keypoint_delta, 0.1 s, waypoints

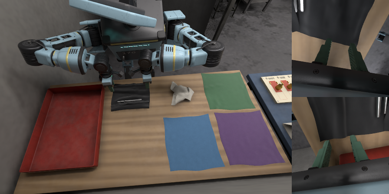R -236 700 490, 0 100 0, 8 0 -100, 42. L -20 701 508, 0 100 -1, -9 1 100, 38. Base. Camera 1597, -3 86 51, 100 4 0

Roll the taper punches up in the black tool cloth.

R500500461500500498500500498 L500500461500500498500500498 B500500500
